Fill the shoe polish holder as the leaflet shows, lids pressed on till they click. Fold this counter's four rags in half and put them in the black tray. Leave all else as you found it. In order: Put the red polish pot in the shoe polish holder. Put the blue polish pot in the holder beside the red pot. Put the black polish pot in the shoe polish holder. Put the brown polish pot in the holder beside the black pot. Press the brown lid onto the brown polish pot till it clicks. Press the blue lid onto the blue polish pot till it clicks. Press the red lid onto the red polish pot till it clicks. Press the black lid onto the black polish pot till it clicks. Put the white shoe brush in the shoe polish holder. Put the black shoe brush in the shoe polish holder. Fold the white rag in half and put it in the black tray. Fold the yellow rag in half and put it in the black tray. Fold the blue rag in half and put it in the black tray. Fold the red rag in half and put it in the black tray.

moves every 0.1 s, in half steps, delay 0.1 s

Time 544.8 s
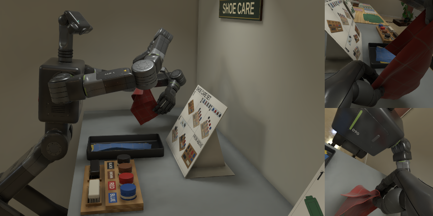C515 R479585695501599517402498518000t514539624i521554626m504555626r488549622l472550609e486569619 L496626704431571486476496597000t517456622i521441626m504443626r487448622l472446610e458605768

Lt500494498i500509497r500501500l501501500
Lt500496499i500508498
Lt499498500i499507498m500503499
R496498497 Lt499499500i500506498
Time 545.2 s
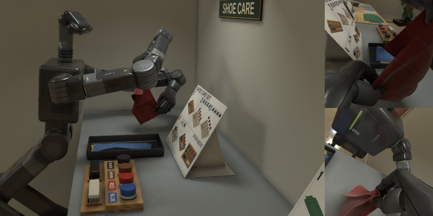C515 R479585695501599517402498518000t514539624i521554626m504555626r488549622l472550609e486569619 L496626704431571486476496597000t517457622i521442626m504443626r487449622l473447610e458605768

R495500498500504500500 L500496500501500497500t499500500i500505498l500501500
R492502497501510502500 L501494502501498493500t499500500i500504499r500501500
R487504497499516503500 L500492504502498490500t499500500i500503499m501501499
R483506498499518503500e501500475 L501490506503498487500t499500500
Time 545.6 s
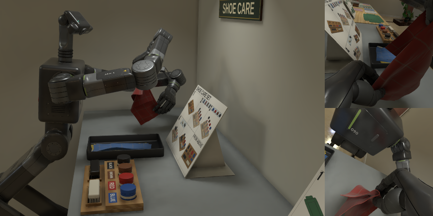C515 R479586695501599517402497520000t514539624i521554626m504555626r488549622l472550609e486569619 L496626704432572486476496597000t516459624i521444626m504445625r487449622l473448610e457605769

R481508498496520502500e501500479 L502490508503500487500t499500500i500502499
R482508496496520502500e501498479 L504488507503500487500t499500500i500501500m500501500
R482508496496520502500e502508481 L503490505504500487500
R482508496499520503500e501504475 L503488505504498487500
